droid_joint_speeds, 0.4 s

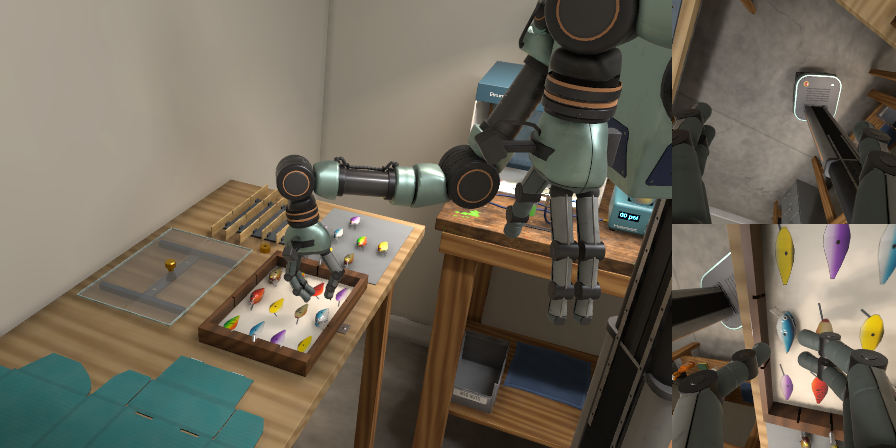R joints 19 -1 75 6 -106 27, 468 -206 69, -22 11 -97, 87 -42 -25, 25, tips 0 -21 145, 12 21 147, -12 21 146. L joints 12 117 140 -63 78 -46, 315 327 460, 0 0 -100, 0 -100 0, 126, tips 0 75 145, 12 -74 147, -12 -74 147. Torso joints 934. Base. Camera 576 833 763, -11 -88 -46, -99 9 7

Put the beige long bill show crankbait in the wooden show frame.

[-0.24, 0.24, 0.34, 0.17, 0.01, -0.07, 0.82, 0.000, -0.002, 0.000, 0.000, -0.002, 0.000, 0.000, 0.004, 0.000, 0.00, 0.03, 0.01, 0.02, -0.03, 0.00, 0.00, 0.000, 0.000, 0.000, 0.000, 0.000, 0.000, 0.000, 0.000, 0.000, 0.000, 0.000, 0.000, 0.000]
